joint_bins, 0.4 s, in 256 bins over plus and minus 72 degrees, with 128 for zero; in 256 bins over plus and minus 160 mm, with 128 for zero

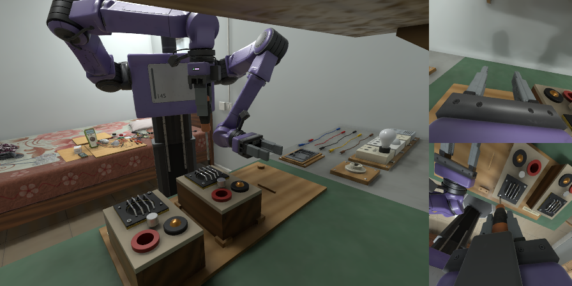R joints 121 13 73 88 -29 -99 43, 465 20 1080, 0 0 -100, 83 -56 0, 30. L joints 111 13 27 122 -113 -132 23, 524 203 948, 94 35 -6, 35 -94 0, 54. Torso joints 759. Camera 1036 -143 1184, -90 30 -32, 32 95 -4

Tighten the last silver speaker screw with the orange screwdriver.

114 130 144 126 121 112 70 1 128 128 128 128 128 128 128 146 128
